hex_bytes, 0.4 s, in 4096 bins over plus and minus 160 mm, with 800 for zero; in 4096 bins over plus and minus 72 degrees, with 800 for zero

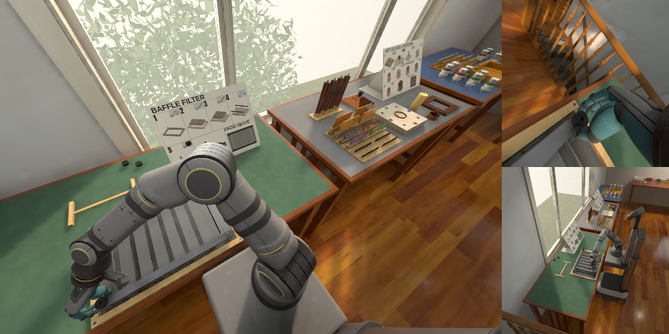R -390 600 47, 1 100 1, -67 1 -74, 21, tips 8 21 104, 20 54 105, 5 55 105. Base. Camera 650, 0 76 65, 100 0 0

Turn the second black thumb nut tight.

8047F88008017FAB09EED800800800800800800800800800800800800
